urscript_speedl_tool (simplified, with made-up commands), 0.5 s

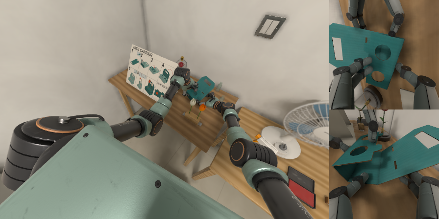R 280 615 560, -35 45 82, 86 -19 47, 70, tips 0 -44 145, 12 43 147, -12 43 147. L 194 570 580, 42 85 31, -69 52 -50, 51, tips 0 34 146, 12 -34 147, -12 -33 147. Base. Head 29 54. Camera 638, 0 81 59, 100 0 0

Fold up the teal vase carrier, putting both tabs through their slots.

right: speedl(in_tool([0.000, 0.000, 0.000, 0.00, 0.00, 0.00]), a=5)
right: rq_move(114)
right: set_thumb([0.000, 0.000, 0.000])
right: set_index([0.000, 0.000, 0.000])
right: set_middle([0.000, 0.000, 0.000])
left: speedl(in_tool([0.001, 0.002, 0.024, 0.00, 0.00, 0.00]), a=5)
left: rq_move(153)
left: set_thumb([0.000, 0.000, 0.000])
left: set_index([0.000, 0.000, 0.000])
left: set_middle([0.000, 0.000, 0.000])
set_base([0.000, 0.000, 0.000])
set_head([0.00, 0.00])
